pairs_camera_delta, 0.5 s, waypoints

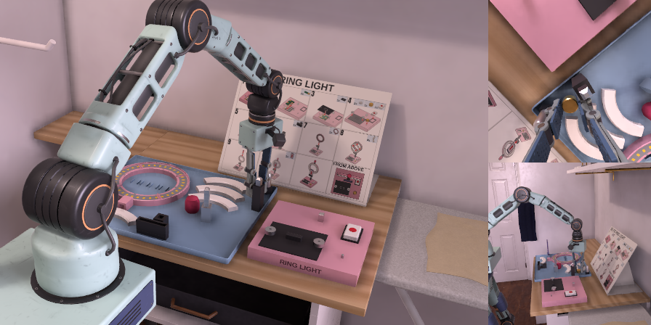R 32 61 1446, -5 89 46, -71 29 -64, 29. Base. Camera 754, 5 -89 -45

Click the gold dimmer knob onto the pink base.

position x=+17 y=-61 z=-52 rotation rx=-0.2 ry=-3.1 rz=-1.7 grip=-29 | base forward=+0 left=+0 turn_left=+0.0
